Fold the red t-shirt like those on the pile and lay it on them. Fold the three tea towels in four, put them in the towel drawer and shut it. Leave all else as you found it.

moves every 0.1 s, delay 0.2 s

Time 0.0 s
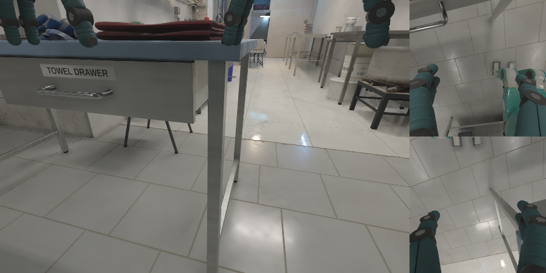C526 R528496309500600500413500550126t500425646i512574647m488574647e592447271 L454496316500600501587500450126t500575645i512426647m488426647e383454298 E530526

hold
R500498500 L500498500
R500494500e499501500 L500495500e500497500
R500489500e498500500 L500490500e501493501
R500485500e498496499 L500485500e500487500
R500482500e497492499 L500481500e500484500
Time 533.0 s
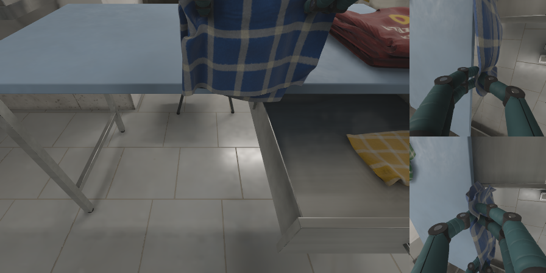C545 R540511323496592540500540408000t500490644i512504646m488503647e607446269 L502511323503592540502540408000t500508645i512495647m488495647e429479282 E500546

B500463500
B500465500
B500466500
R499500500 B500468500
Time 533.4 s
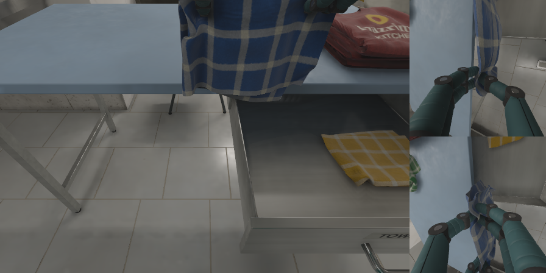C545 R540511323496592540500540408000t500490644i512504646m488503647e607446269 L502511323503592540502540408000t500508645i512495647m488495647e429479282 E500546

B500470500
B500473500
B500475500
B500478500
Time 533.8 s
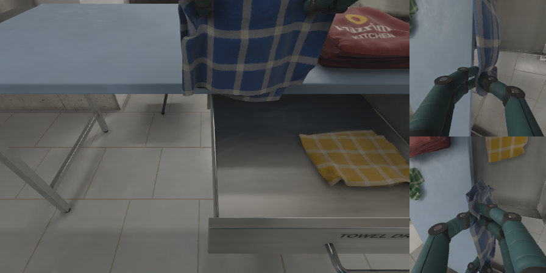C545 R540511323496592540500540408000t500490644i512504646m488503647e608446269 L502511323503592540502540408000t500508645i512495647m488495647e429479282 E500546

B500481501
B500484501
B500488500
B500491499
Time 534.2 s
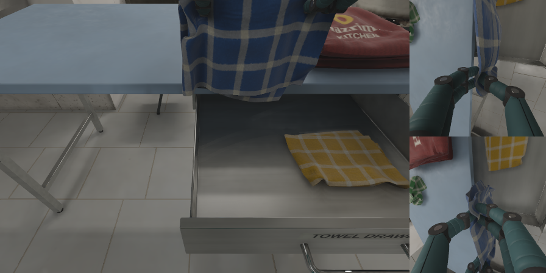C545 R540511323496592540500540408000t500490644i512504646m488503647e609446269 L502511323503592540502540408000t500508645i512495647m488495647e431479282 E500546

B500495500
hold
hold
hold
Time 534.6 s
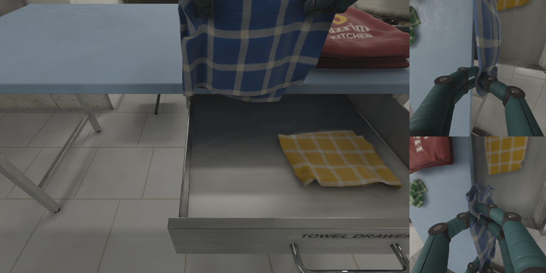C545 R540511323496592540500540408000t500490644i512504646m488503647e609446269 L502511323503592540502540408000t500508645i512495647m488495647e431479282 E500546

hold
hold
hold
hold
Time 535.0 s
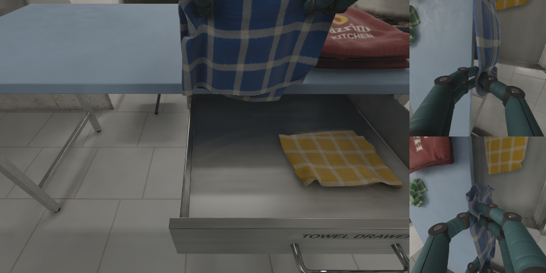C545 R540511323496592540500540408000t500490644i512504646m488503647e609446269 L502511323503592540502540408000t500508645i512495647m488495647e431479282 E500546

hold
hold
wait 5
R503505504504500501500 L504505505504500501500
R507514509506501502500 L507514509506501502500
